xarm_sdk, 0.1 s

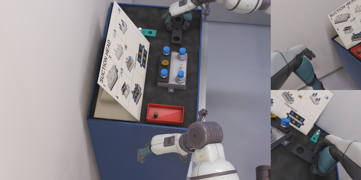R 646 -618 990, 2 -1 -100, 100 -4 2, 43, tips 21 25 154, 34 88 155, 9 89 154. L 683 124 1140, 0 0 -100, -100 0 0, 119, tips 22 14 152, 30 -130 154, 6 -130 154. Base. Camera 709 729 2489, 6 -54 -84, -100 -8 -2
right.set_servo_cartesian([646.1, -617.7, 989.8, 178.9, 0.5, 87.5])
right.set_gripper_position(310)
right.move_thumb(21.2, 24.8, 153.5)
right.move_index(33.8, 88.2, 154.9)
right.move_middle(9.3, 89.1, 154.0)
left.set_servo_cartesian([682.6, 123.7, 1140.2, 180.0, 0.0, -89.9])
left.set_gripper_position(850)
left.move_thumb(21.5, 13.6, 151.9)
left.move_index(29.9, -129.6, 153.6)
left.move_middle(5.8, -130.1, 154.5)
base.move(0.0, 0.0, 0.0)

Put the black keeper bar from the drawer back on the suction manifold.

right.set_servo_cartesian([646.0, -617.9, 989.8, 178.9, 0.4, 87.5])
right.set_gripper_position(186)
right.move_thumb(23.2, 44.6, 149.5)
right.move_index(32.9, 80.8, 152.9)
right.move_middle(8.3, 82.5, 152.1)
left.set_servo_cartesian([682.6, 123.8, 1140.4, 180.0, 0.0, -89.9])
base.move(0.0, -0.2, 0.0)
